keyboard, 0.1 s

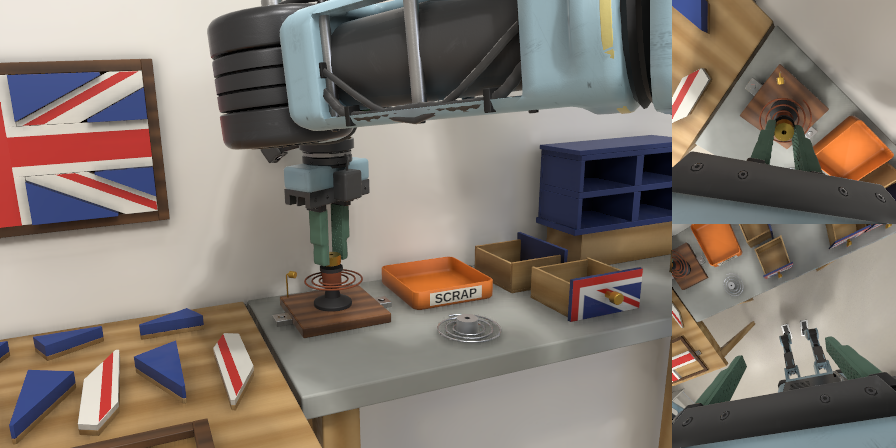R 352 -59 560, 0 100 0, 98 0 17, 110. L -16 230 747, 0 100 0, 69 0 73, 24. Camera 317, -1 25 97, 100 4 0

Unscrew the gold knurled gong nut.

L> q13 x24
